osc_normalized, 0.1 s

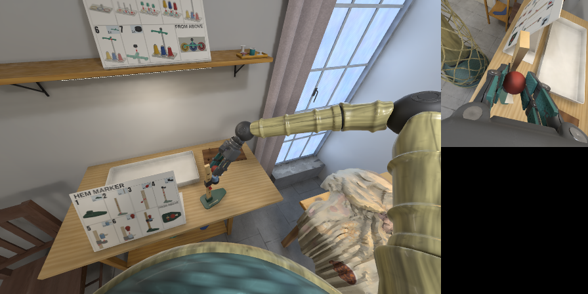R 588 70 257, -31 53 -79, 87 50 -1, 37. Camera 133 7 819, 73 7 -67, 9 -100 0

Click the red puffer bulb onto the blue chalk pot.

[-0.005, 0.004, -0.014, 0.000, 0.000, 0.000, 1.00]
